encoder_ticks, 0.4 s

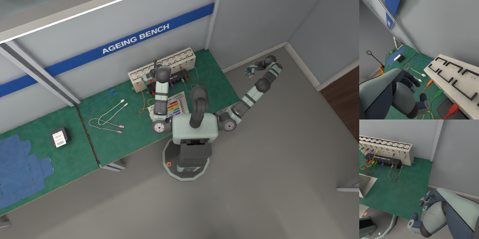R joints 138 38 -28 62 -62 -72 20, 445 -426 1154, -56 43 -71, 82 18 -54, 10, tips 15 24 91, 14 56 92, 5 36 62, -8 34 55. L joints 129 -6 4 96 45 -30 97, 515 319 1038, 22 8 -97, 33 -94 0, 10, tips 14 -23 90, 14 -56 92, 5 -36 62, -8 -34 55. Torso joints 827. Base. Camera -292 136 2523, 30 -4 -95, -5 -100 2
3613,2480,1730,2749,1339,1225,2279,10,15,24,91,14,56,92,5,36,62,-8,34,55,3517,1975,2092,3144,2558,1702,3149,10,14,-23,90,14,-56,92,5,-36,62,-8,-34,55,827,0,0,2048

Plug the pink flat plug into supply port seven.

3616,2476,1724,2755,1337,1230,2280,10,15,24,91,14,55,92,5,36,62,-8,34,55,3534,2015,2062,3189,2536,1765,3118,10,14,-24,90,14,-55,92,5,-36,62,-8,-34,55,827,0,0,2048
